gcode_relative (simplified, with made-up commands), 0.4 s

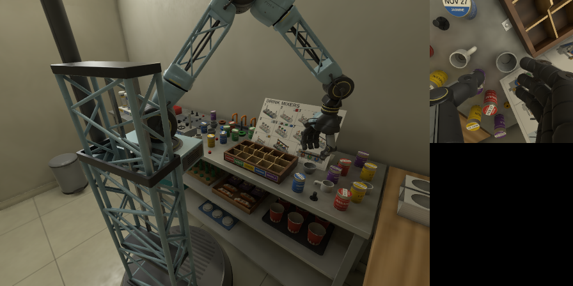R 416 -546 939, 7 6 -100, 77 63 9, 57, tips 0 -41 176, 30 38 178, 0 39 178, -30 38 178. Base. Camera -435 -510 1367, 78 43 -46, 47 -88 -3

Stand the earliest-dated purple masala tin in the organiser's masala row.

G91 G1 X-5.4 Y-71.1 Z-7.9 A-0.2 B0.8 C-7.0 S56.3
